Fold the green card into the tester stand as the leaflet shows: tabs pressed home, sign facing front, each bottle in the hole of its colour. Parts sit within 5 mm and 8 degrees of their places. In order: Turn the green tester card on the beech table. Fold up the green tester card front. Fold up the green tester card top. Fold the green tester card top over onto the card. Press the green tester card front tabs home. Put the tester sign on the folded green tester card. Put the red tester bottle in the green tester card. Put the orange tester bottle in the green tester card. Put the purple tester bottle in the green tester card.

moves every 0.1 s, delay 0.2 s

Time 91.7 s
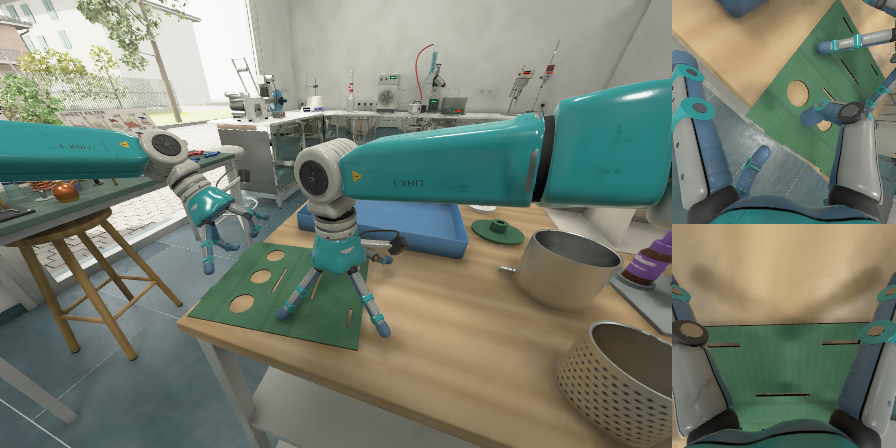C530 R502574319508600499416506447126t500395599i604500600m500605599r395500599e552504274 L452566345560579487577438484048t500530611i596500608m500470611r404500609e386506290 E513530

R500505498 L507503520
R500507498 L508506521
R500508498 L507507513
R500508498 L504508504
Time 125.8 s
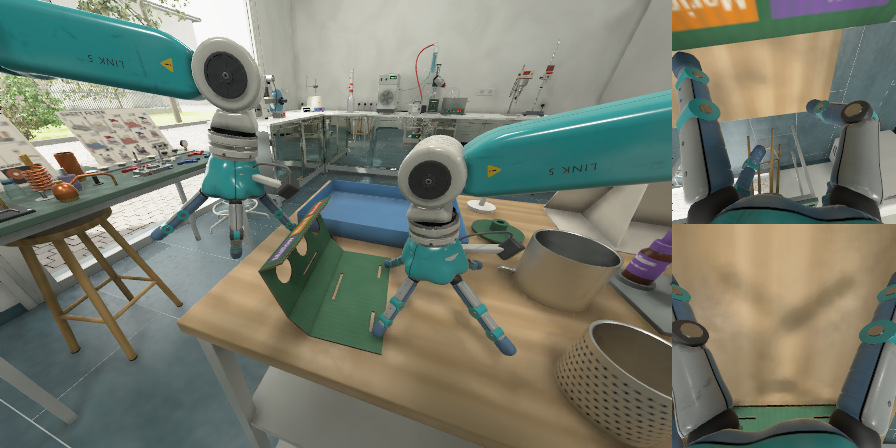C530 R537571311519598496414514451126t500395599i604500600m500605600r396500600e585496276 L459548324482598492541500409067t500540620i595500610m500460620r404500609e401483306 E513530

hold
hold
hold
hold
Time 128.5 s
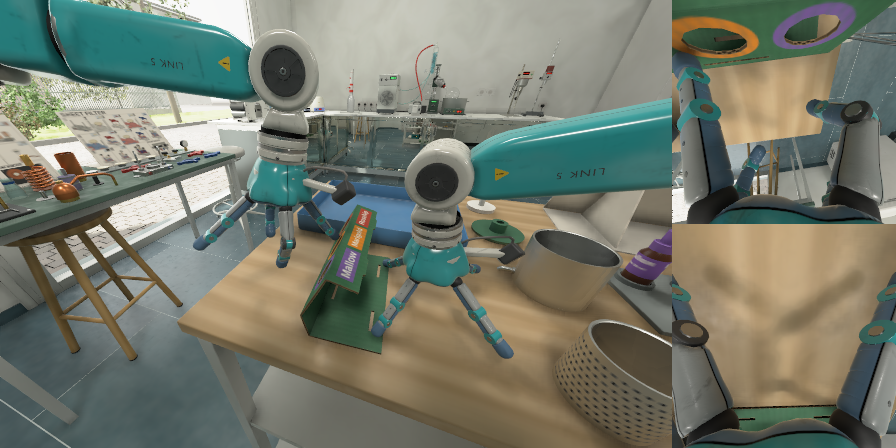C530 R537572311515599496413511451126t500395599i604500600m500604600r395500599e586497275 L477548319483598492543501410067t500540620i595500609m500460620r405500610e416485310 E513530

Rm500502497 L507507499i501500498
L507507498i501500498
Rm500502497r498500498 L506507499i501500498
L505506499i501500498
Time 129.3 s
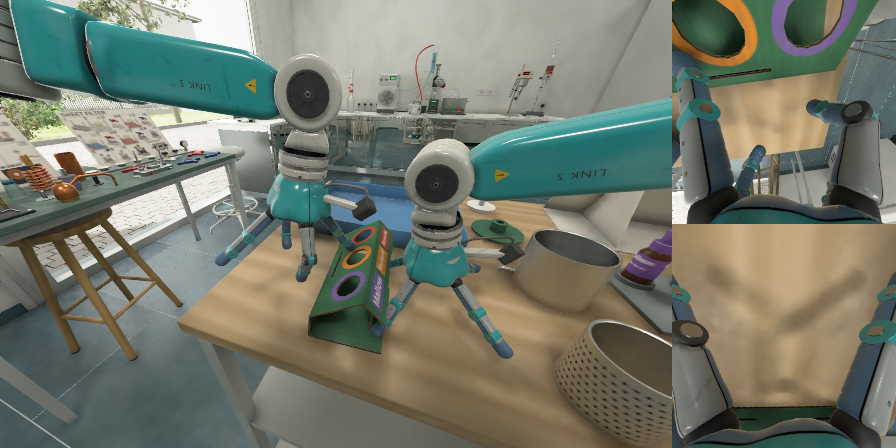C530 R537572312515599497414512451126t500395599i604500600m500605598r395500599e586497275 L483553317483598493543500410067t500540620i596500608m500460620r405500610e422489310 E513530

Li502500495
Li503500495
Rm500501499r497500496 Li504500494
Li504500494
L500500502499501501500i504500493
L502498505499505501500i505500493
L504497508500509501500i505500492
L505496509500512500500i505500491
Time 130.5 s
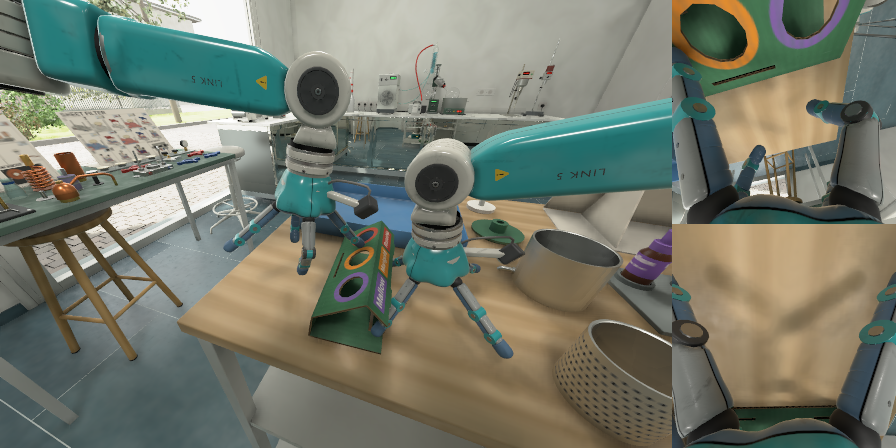C530 R537572311515599496414511451126t500395599i604500600m500605599r395500599e587497275 L485552321482598495528500404067t500540620i600500604m500460620r405500610e425487311 E513530

Rr497500496 L506502505500509501500i503500493
L505503505500507501500i503500494
Rm500501498 L505503504499506500500i503500494
Rm500501498 L504504502499504500500i503500494
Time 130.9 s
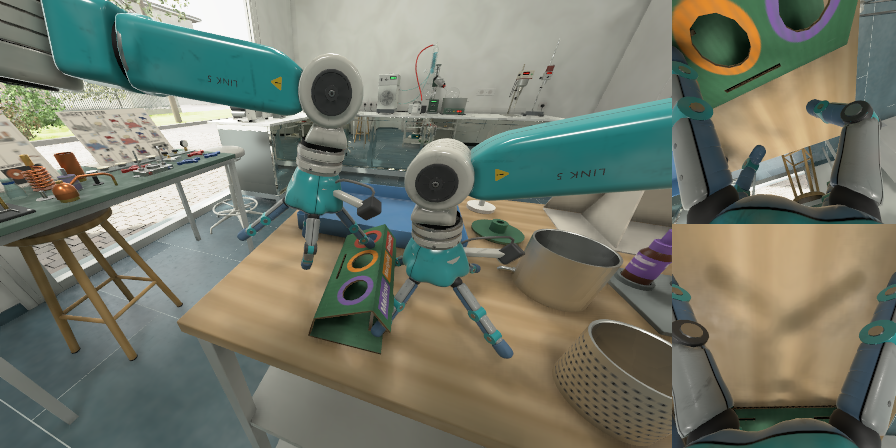C530 R537572311515599497414511451126t500395599i604500600m500605599r395500599e587497275 L487552324481598499511501401067t500540620i602500603m500460620r405500610e428487311 E513530

Li503500494
Li503500494
Li503500494
Li503500494
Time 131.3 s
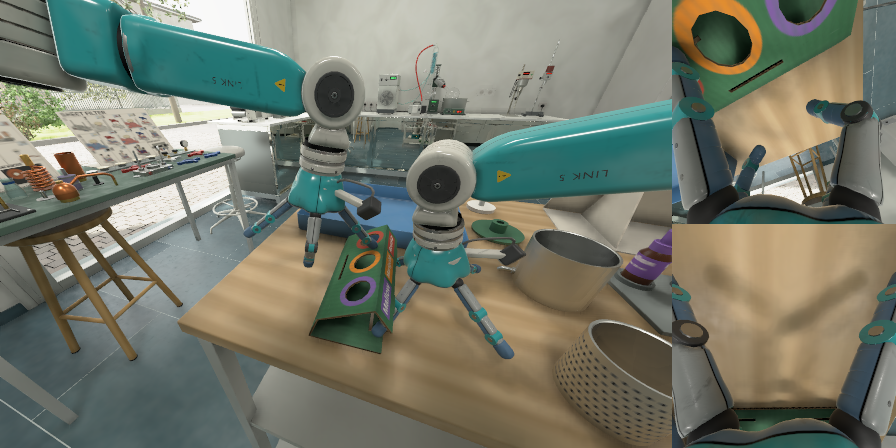C530 R538572312515599497414511451126t500395599i604500600m500605598r395500599e587497275 L488552325483598499507500400067t500540620i601500604m500460620r405500610e428487311 E513530

Li503500493
Rm500501499 Li504500493
Li504500493
Li504500493
L500502499i504500493
Rm500500499 L498502500i504500493
L497502500i503500493
L496502500i503500494
L496502501i502500495
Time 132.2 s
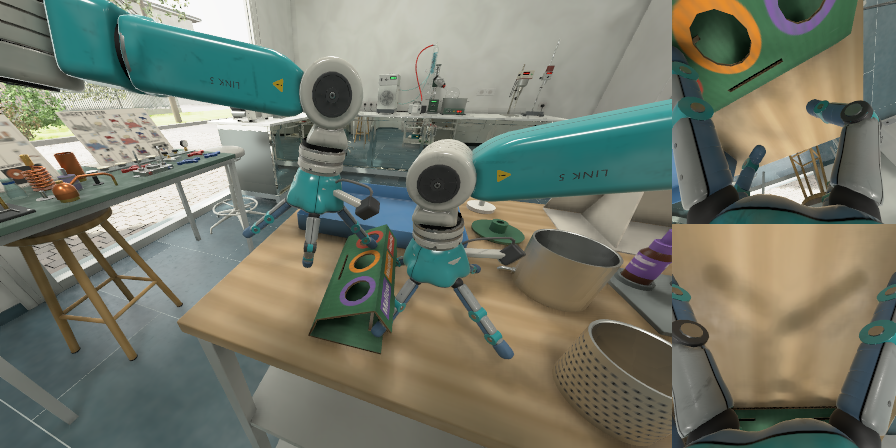C530 R537572311515599497414511451126t500395599i604500600m500605598r395500599e587497275 L488553325483599499506500400067t500540620i602500603m500460620r405500610e428487311 E513530

L496503501i501500496
L497504501i501500497
L498505500i500500498
Li500500498
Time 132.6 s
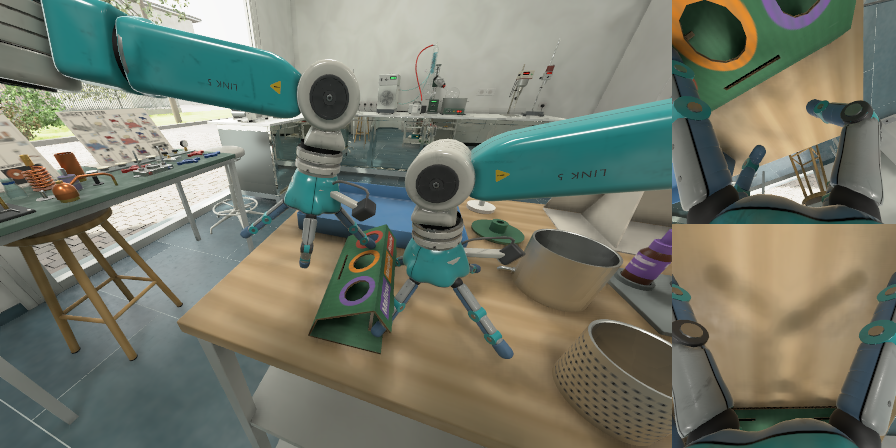C530 R537572311515599497414511451126t500395599i604500600m500605598r395500599e587497275 L487553325482598499506500400067t500540620i604500601m500460620r405500610e427487311 E513530

Li499500499
Rm500499500 Li499500499
Li498500500
Li498500500
Li498500501
Li497500501
Li497500501
Li496500502
L497503501i496500502
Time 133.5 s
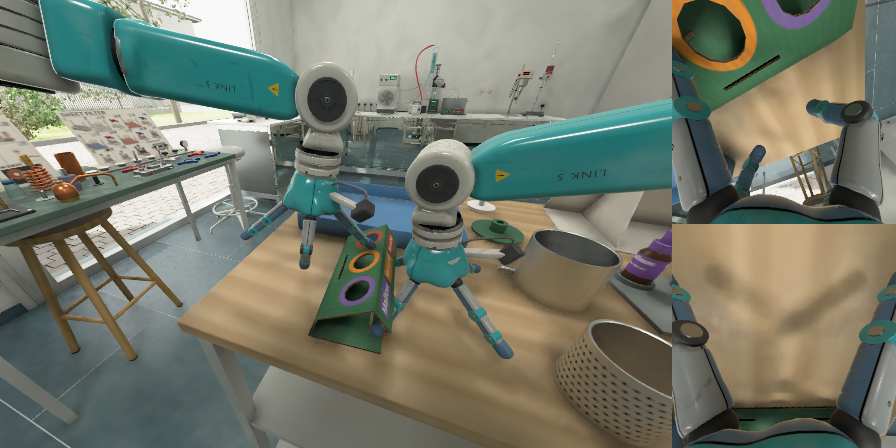C530 R537572312515599497414511451126t500395599i604500600m500605598r395500599e587497275 L487553325483599499506500400067t500540620i604500601m500460620r405500610e427487311 E513530

L495502501i495500503
Rm500499501 L495502501i495500503
L495503501i495500503
L494503501i496500502
L494503501i496500502
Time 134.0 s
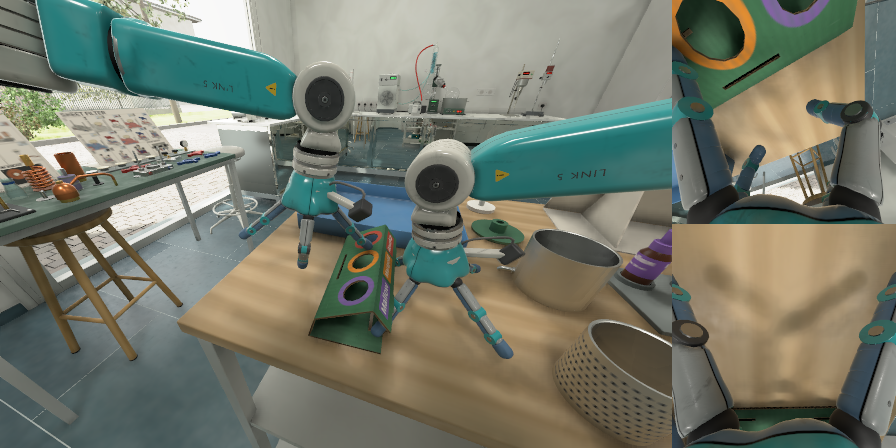C530 R537572311515599497414511451126t500395599i604500600m500605598r395500599e586497275 L486553326483599499506500400067t500540620i602500603m500460620r405500610e426487311 E513530

Li497500501
Li498500500
Li498500500
Li498500500
Li498500499
Li499500499
Li499500499
Rm500499502 Li499500499
Li499500499
R501505498 Li499500498
R501501498 Li500500498
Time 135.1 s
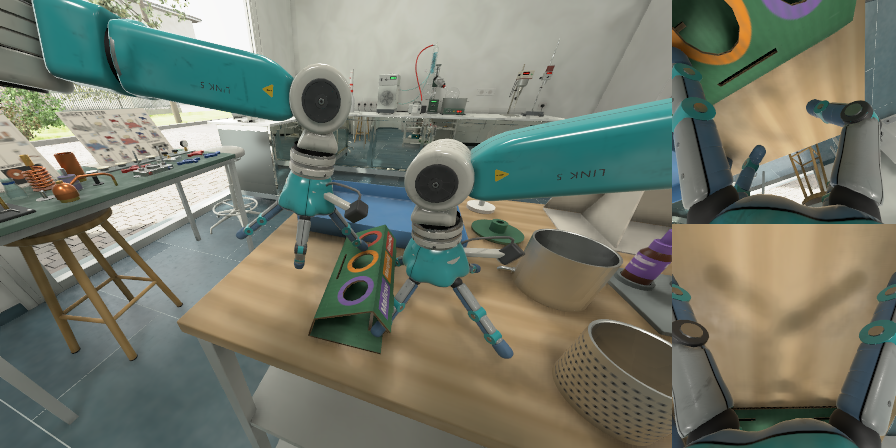C530 R537572311515599496414511451126t500395599i604500600m500605599r395500599e586497275 L485554326482598499506500400067t500540620i600500604m500460620r405500610e425487311 E513530

R501498498 L498502500i500500498
R501495498 Li500500498
R502494498m500500499 Li500500498
R503493498 Li500500498
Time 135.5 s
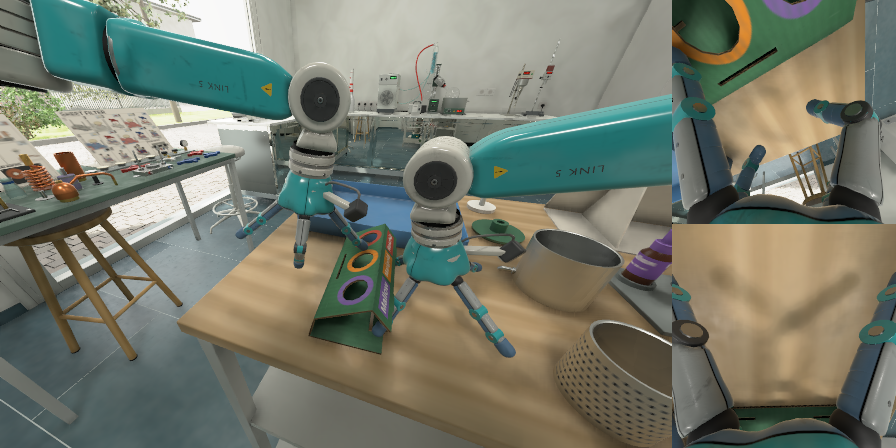C530 R538571311517598495414512451126t500395599i604500600m500604600r395500599e586496275 L485554326483599499506500400067t500540620i601500604m500460620r405500610e425487311 E513530

R505494498m500501498r498500498 L499503499i500500498
R507496498m500503496r499500499 Li500500498
R510497497 L499502499i500500498
R511498497 L499502499i500500498
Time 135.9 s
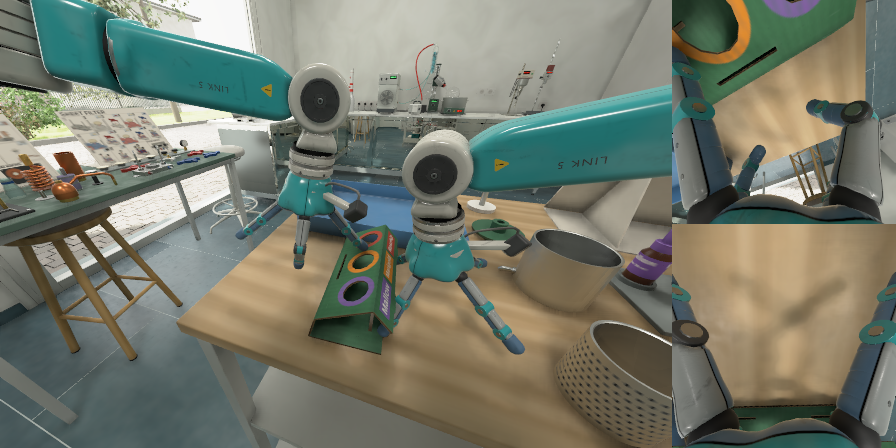C530 R539569310520598495414515451126t500395599i604500600m500602603r396500600e586495276 L485554326483598499506500400067t500540620i601500604m500460620r405500610e425487310 E513530

R507499497m500503496 Li499500498
Li499500498
L498501500i499500499
Li499500499
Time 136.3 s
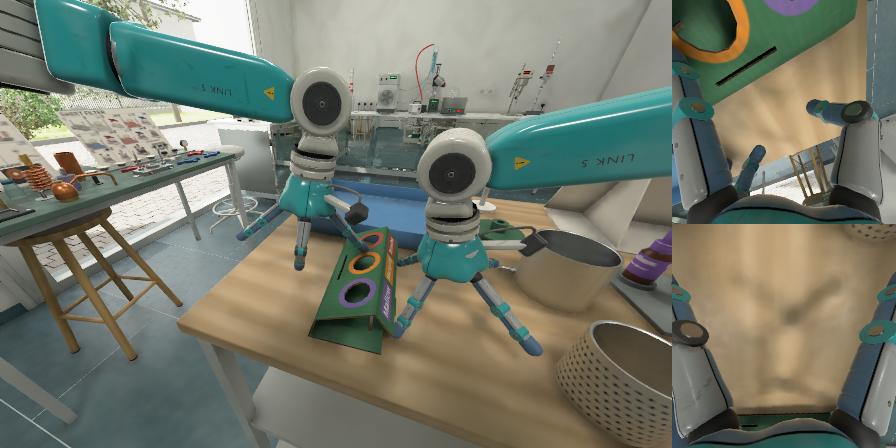C530 R543569309520598495414515451126t500395599i604500600m500602602r396500600e590494275 L485555326482598499506500400067t500540620i601500603m500460620r405500610e425487310 E513530

Li499500499
Li499500499
Li499500499
Li499500499
R499499500 Li499500499
R497501501500499500500 Li499500499
R495503501500498500500 L498500499i499500499
R495503501 L498497499i499500499
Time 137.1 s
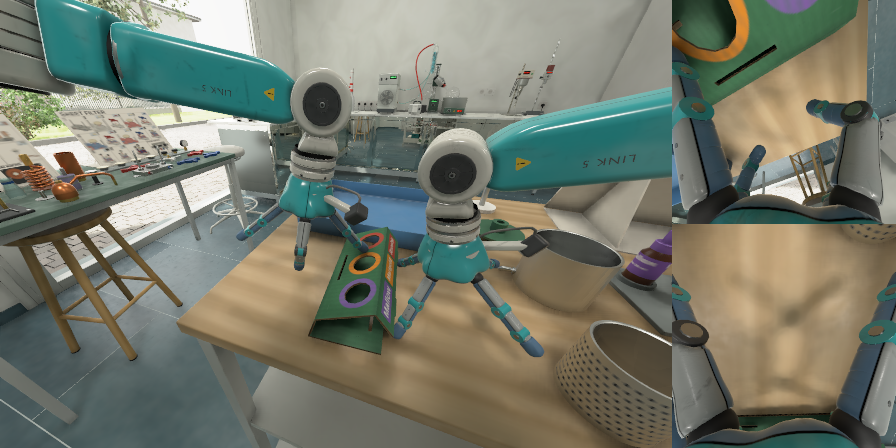C530 R543569309520598494414515451126t500395599i604500600m500602603r396500600e589494275 L485555326482598499506500400067t500540620i601500603m500460620r405500610e426487310 E513530

R496502501 L497494499i499500499
L497493499i499500499
R499499499 L496492499500500501500i500500498
Rm500504495 L495492499i501500497
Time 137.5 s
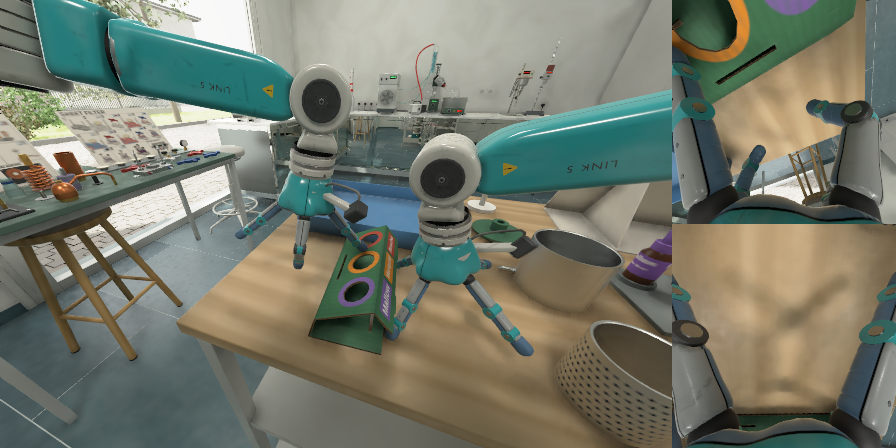C530 R541570310520598495415515449126t500395599i604500600m500602603r396500600e587495275 L484553326482598499506500400067t500540620i600500604m500460620r405500610e425486311 E513530

L494491500i501500496
L494491501i502500496
Rm500503497 L493491501i502500495
L493492501i503500494
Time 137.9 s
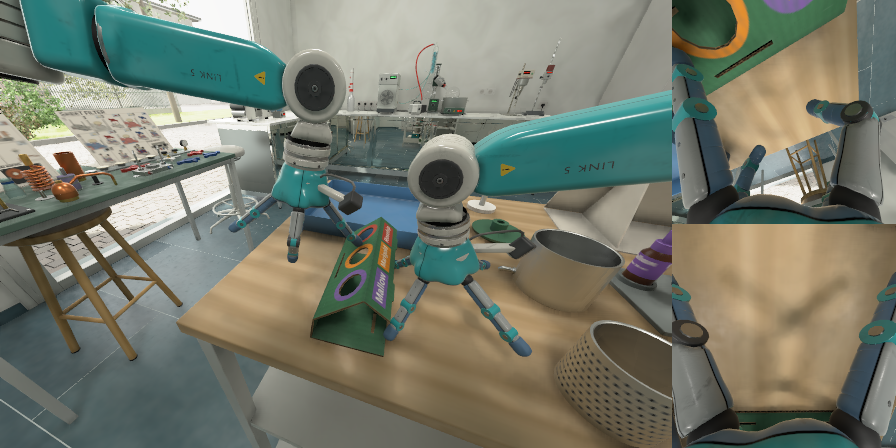C530 R541570310520598495415515449126t500395599i604500600m500603602r396500600e587495275 L482550326481598499506500400067t500540620i599500606m500460620r405500610e423485311 E513530

L494493501i503500494
L496495500i504500494
Li503500494
Li503500494
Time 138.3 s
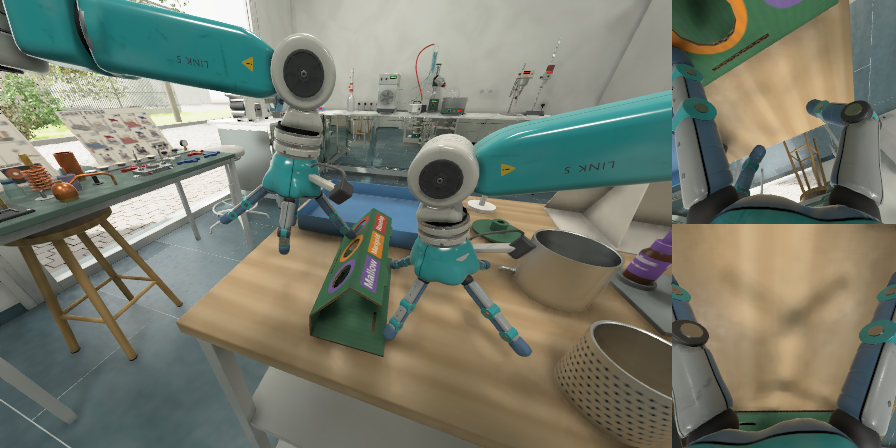C530 R541570310520598495415515449126t500395599i604500600m500604600r396500600e587495275 L479547326481598499506500400067t500540620i600500605m500460620r405500610e420483311 E513530

Rr498500497 Li503500494
Li503500494
Li503500494
Rr497500496 Li503500494
Li503500494
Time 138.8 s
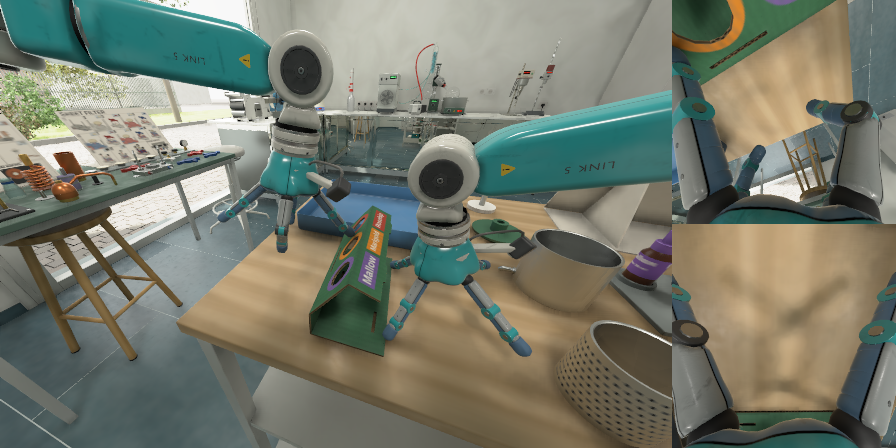C530 R541570310520598495415515450126t500395599i604500600m500604600r397500601e587495275 L479547326481598499506500400067t500540620i601500604m500460620r405500610e420483311 E513530

Rr496500495 Li502500495
Li502500495
Rr497500496 Li502500495
Rr497500496 Li502500495
Li502500495
Li502500496
Rr497500496 Li502500496
Li502500496
Rr497500495 L500500499i502500496
L499502499i502500496
Rr497500496 L498505499i502500496
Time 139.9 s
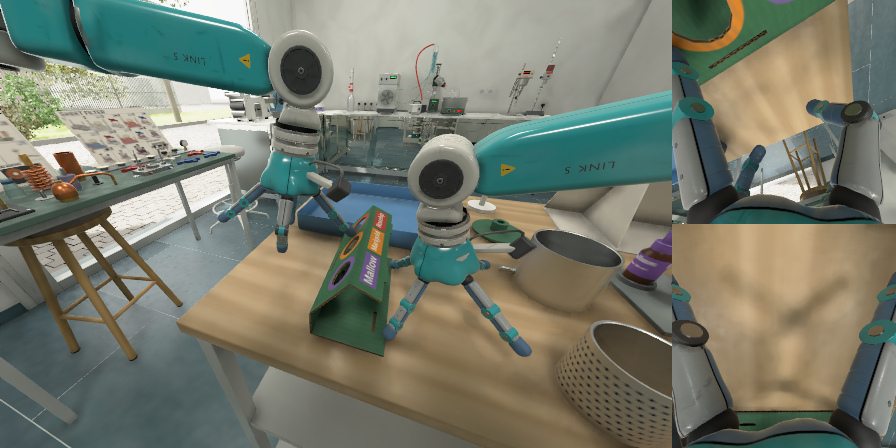C530 R541570310520598495415515450126t500395599i604500600m500604600r396500600e587495275 L479547326481598499506500400067t500540620i601500603m500460620r405500610e420483311 E513530

Rr499500498 L498505499i502500496
Rr499500499 L500505499i502500496
L502506498i502500496
L504506498i502500496
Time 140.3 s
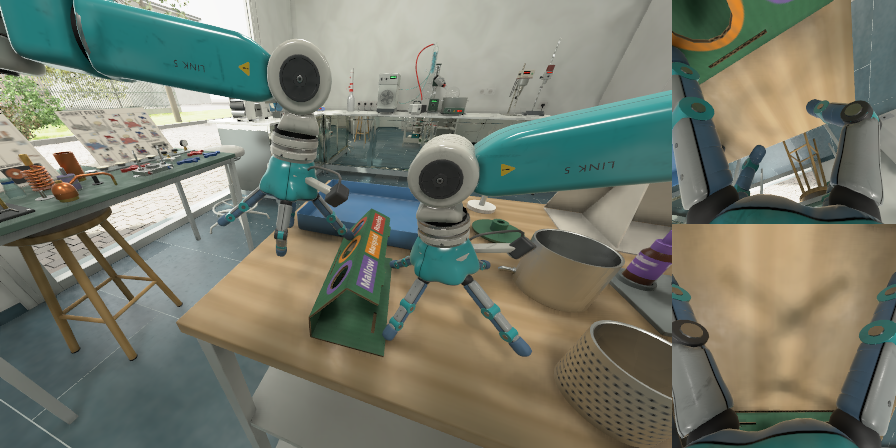C530 R541570310520598495415515449126t500395599i604500600m500604600r396500600e587495275 L478549327481598499506500400067t500540620i601500604m500460620r405500610e420484310 E513530

Rr498500497 L504506498i502500496
L504507498i501500496
Rr498500497 L504507498i501500496
L503507498i501500496
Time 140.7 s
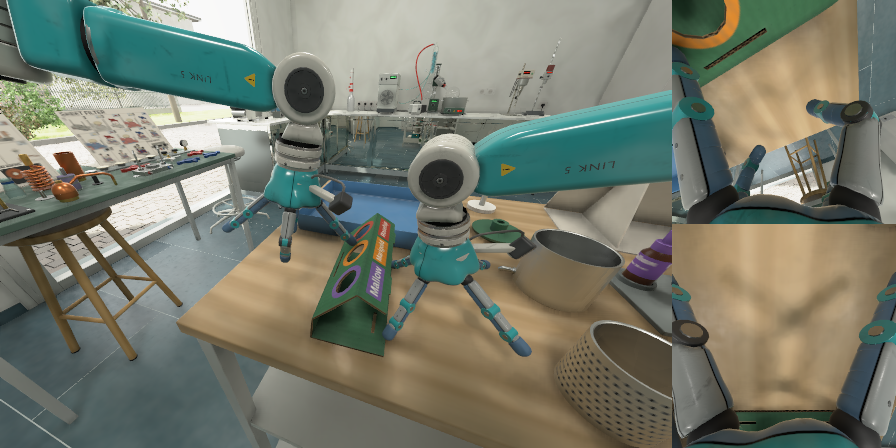C530 R541570310520598495415515449126t500395599i604500600m500604600r396500600e587495275 L480552326482598499506500400067t500540620i601500603m500460620r405500610e421485310 E513530

Rr497500496 L501508498i501500497
L501508499i500500497
Rr498500497 L500507499i499500498
Rr499500498 L499506499i498500499
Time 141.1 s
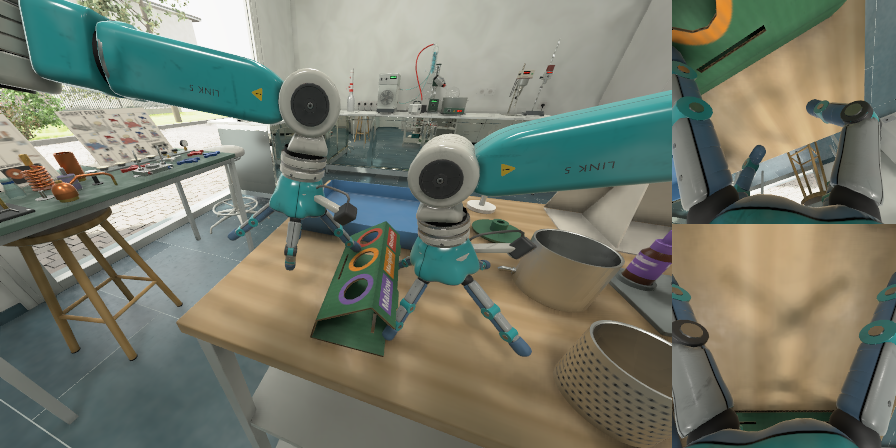C530 R541570310520598495415515450126t500395599i604500600m500604600r396500601e587495275 L481555326482598499506500400067t500540620i603500602m500460620r405500610e423487310 E513530

Li498500500
Li498500500
L499501499i497500501
Rr497500496 Li497500501
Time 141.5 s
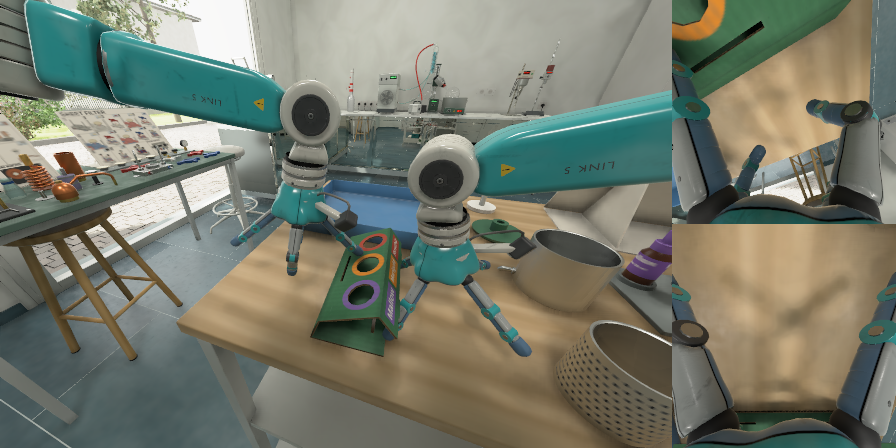C530 R541570310520598495415515450126t500395599i604500600m500604600r397500602e587495275 L482557326483598499506500400067t500540620i604500600m500460620r405500610e423488310 E513530

Rm500502497r496500495 Li496500502
Li496500502
Rr496500494 Li496500503
Rr496500495 Li495500503
Rm500502498r496500495 L498498500i495500504
Rr496500495 L496494500i494500504
Rr496500495 L495491500500501502500i495500504
L494489500i496500502
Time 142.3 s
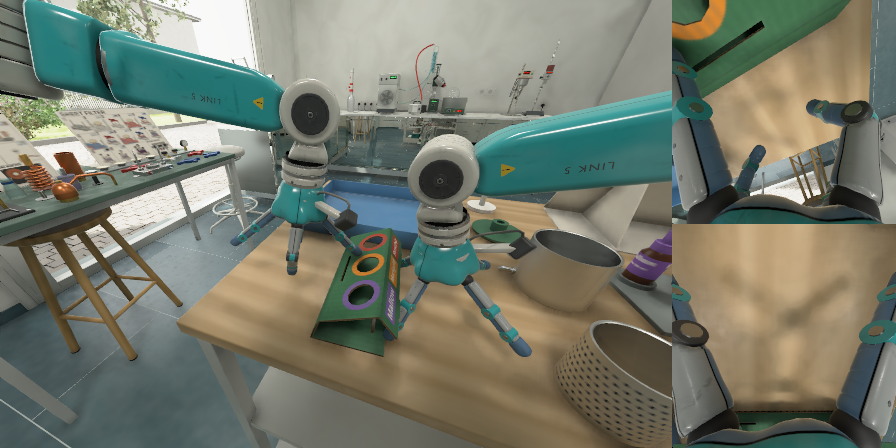C530 R541570310520598495415515450126t500395599i604500600m500604601r396500601e587495275 L481556326483598499506500400067t500540620i601500603m500460620r405500610e422488310 E513530

L493489501i498500500
Rr496500494 L491489502i499500499
L489489502i500500498
Rr496500494 L487490503i500500497
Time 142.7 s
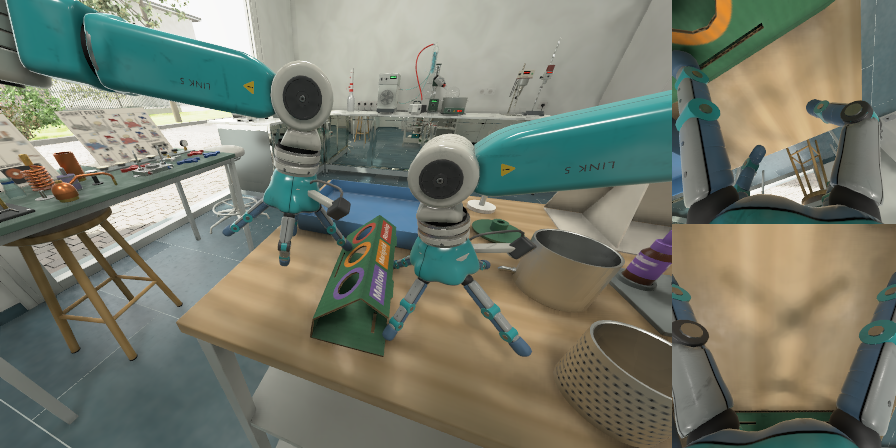C530 R541570310520598495415515449126t500395599i604500600m500604600r396500600e587495275 L479553326482598499505500400067t500540620i596500609m500460620r405500610e420486310 E513530

Rr498500498 L485492503i502500496
Rr499500499 L484494503i503500496
L483496504i504500494
L482498505i505500494
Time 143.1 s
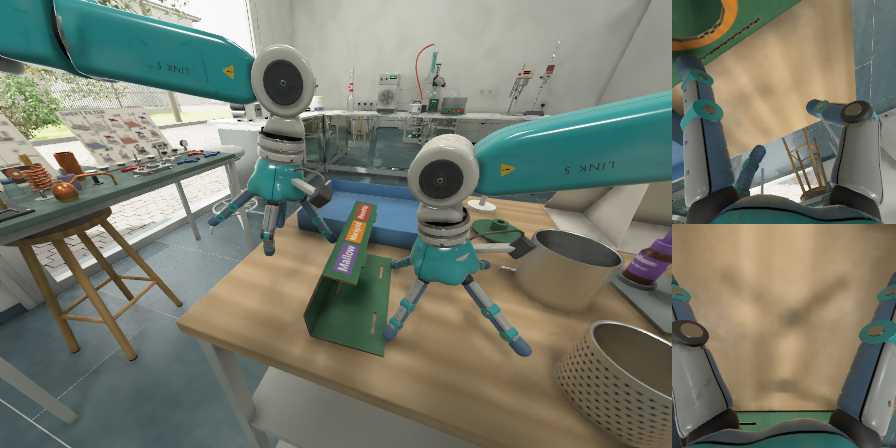C530 R541570310520598495415515449126t500395599i604500600m500604600r396500601e587495275 L472549328481598499505500400067t500540620i594500611m500460620r405500610e414483310 E513530

Rr498500497 L481500505i503500497
L480502504i502500498
Rr499500498 L479503505
L478503505i502500498
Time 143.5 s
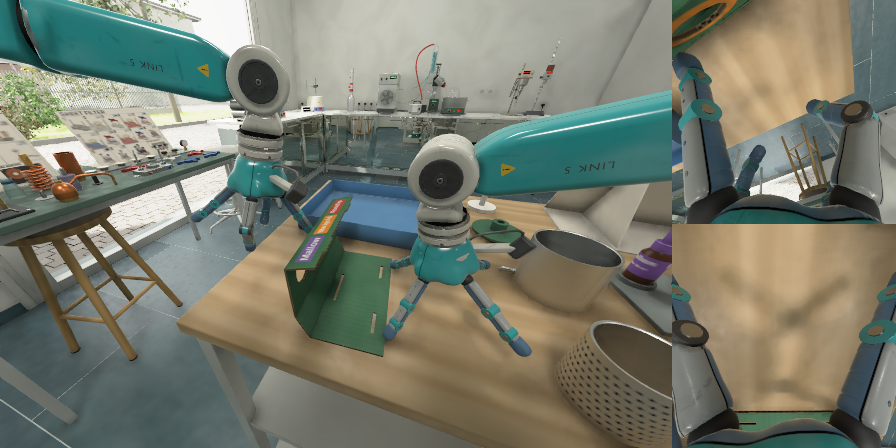C530 R541570310520598495415515450126t500395599i604500600m500604600r396500601e587495275 L464550330481598499505500400067t500540620i594500610m500460620r405500610e407482308 E513530

L483502504i502500498
L491500501
L498499500i502500498
Rr497500496 Li502500498
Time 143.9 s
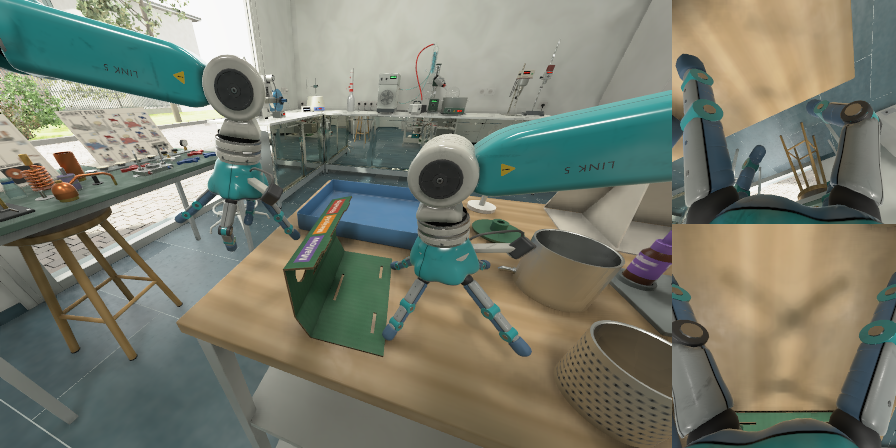C530 R541570310520598495415515450126t500395599i604500600m500604600r397500602e587495275 L457551332481598499505500400067t500540620i593500611m500460620r405500610e402481306 E513530

Li502500498
Rr497500497 Li502500498
Li502500498
Li502500498
Li502500498
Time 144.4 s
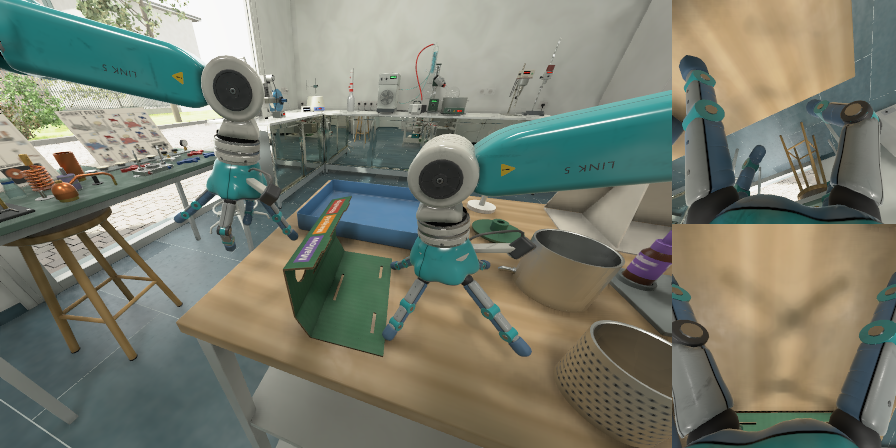C530 R541570310520598495415515449126t500395599i604500600m500604600r396500601e587495275 L457551332481598499505500400067t500540620i592500612m500460620r405500610e402481306 E513530

R499496499500500501500 L493500501
R499492498500501501500 L480502505
R494491499501501502500 L471503507i504500497
R484492503501500505500 L468504508
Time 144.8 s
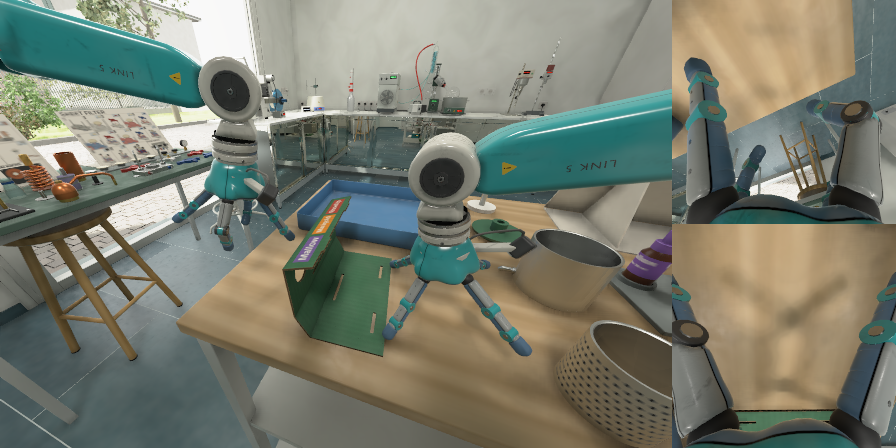C530 R540569310519598494415514450126t500395599i604500600m500604600r396500600e588495275 L453552333481598499505500400067t500540620i590500614m500460620r405500610e400481305 E513530

R476495506502500507500 L469504508i504500496
R472498508502500506500 L469504508i503500497
R469500508502500505500 L476502506i503500497
R468501508502500505500 L488500502i504500496
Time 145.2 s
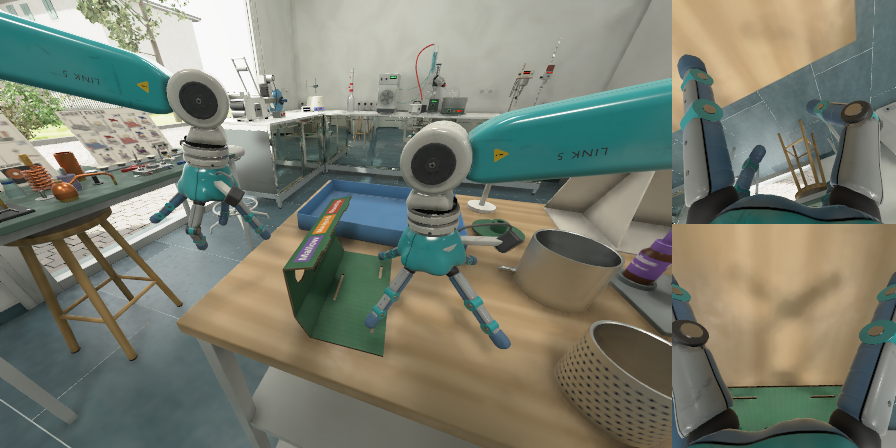C530 R531568312511599497414508450126t500395599i604500600m500604600r396500600e584495276 L440554337481598499505500400067t500540620i592500612m500460620r405500610e391480301 E513530

R472501507501500504500
R478500505501500503500
R482499504
R486499503 L500499499
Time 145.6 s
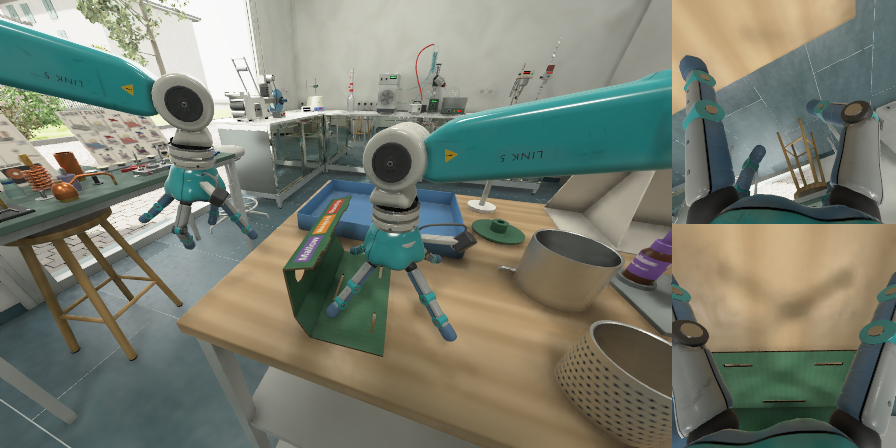C530 R519569315506600498413504450126t500395599i604500600m500604600r396500600e574497277 L437554338481598499505500400067t500540620i592500612m500460620r405500610e390480300 E513530

R488500502
R491502502
R493503501
R494503501
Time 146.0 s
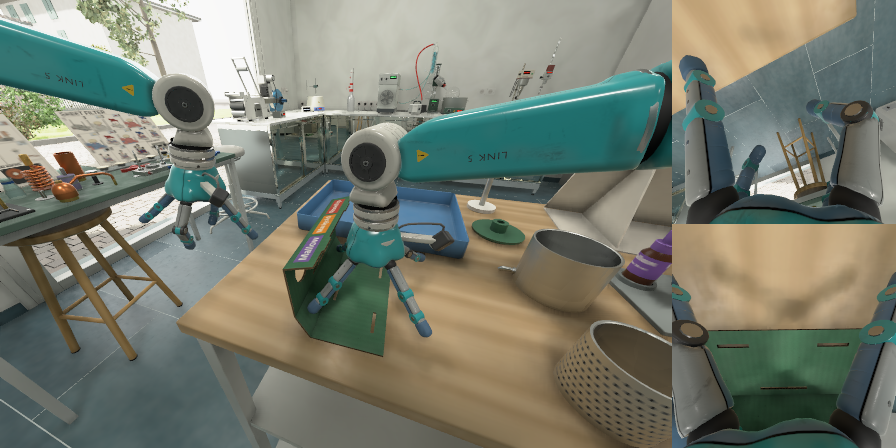C530 R514569317505600498413504450126t500395599i604500600m500604600r396500600e568498277 L437554338481598499505500400067t500540620i592500612m500460620r405500610e390480300 E513530

R495503500500500499500 L501501499
R497504500499500498500 L502505499
R498505500499500498500 L503509498
R499505500500500498500 L503509498
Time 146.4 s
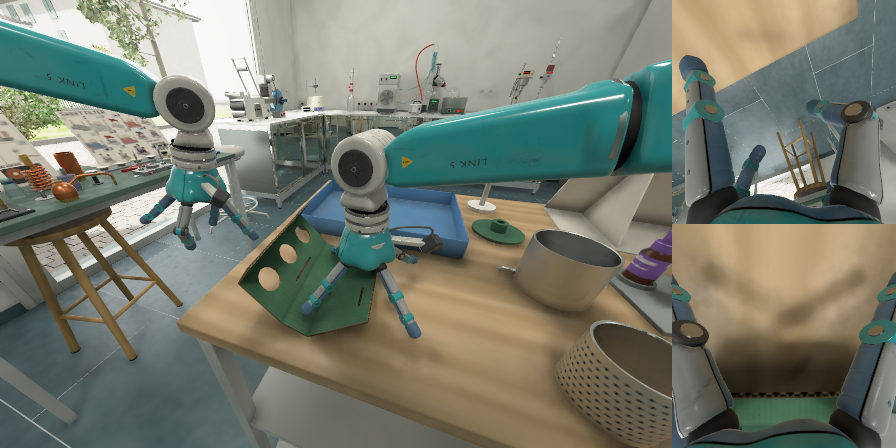C530 R512571317507600498413505450126t500395599i604500600m500604600r396500600e564498277 L437556338481598499505500400067t500540620i592500612m500460620r405500610e390481300 E513530

R499506499500500498500 L503509498
R499507499499500498500 L503509499
R500507499499500498500r499500498 L502507499
Rm500501498
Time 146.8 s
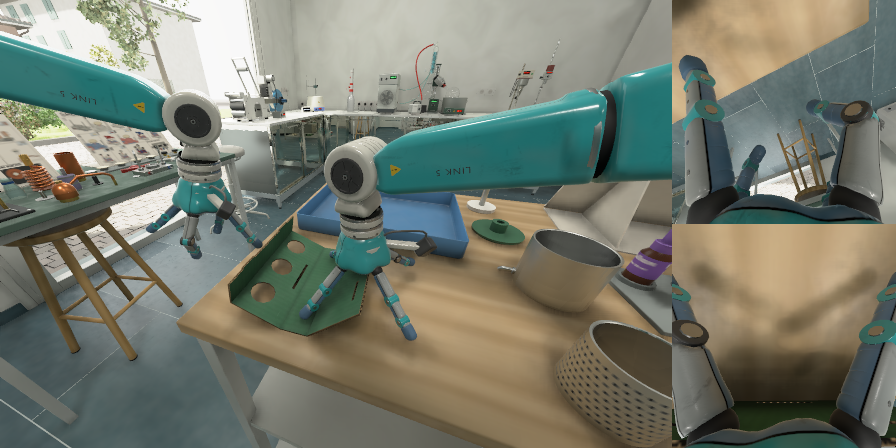C530 R511573318508600498413506451126t500395599i604500600m500604600r396500600e562499277 L438560337481598499505500400067t500540620i592500612m500460620r405500610e391483301 E513530

hold
Rm500501498r499500499 L499500500
R500505498
hold
